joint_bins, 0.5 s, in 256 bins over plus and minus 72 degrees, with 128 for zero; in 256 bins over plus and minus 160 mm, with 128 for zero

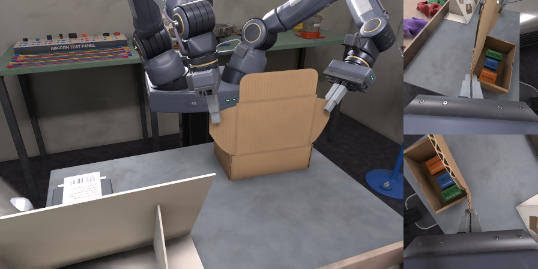R joints -11 40 1 78 -12 58 -53, 567 -103 177, 10 20 -98, 94 -35 2, 2. L joints 38 40 39 87 0 48 -83, 564 192 173, 25 -65 -72, -94 -33 -3, 2. Torso joints 529. Base. Camera 1225 -286 495, -86 19 -47, 22 97 -1

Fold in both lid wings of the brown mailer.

116 122 117 142 127 114 166 1 127 112 123 158 137 85 149 1 128 128 128 128
